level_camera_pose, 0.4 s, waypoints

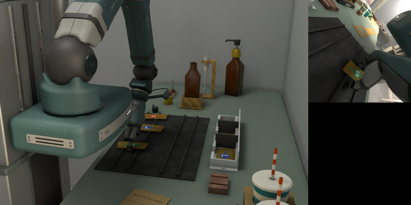R -67 510 1080, -13 99 3, -24 0 -97, 34, tips 15 13 124, 15 81 125, 6 43 74. Base. Camera 526, 0 33 95, 100 0 0
R483627520487599503476500403034t500500500i500500500m500500500 B500500500

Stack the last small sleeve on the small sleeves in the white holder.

R483627520487599503476500403024t500507500i500491500
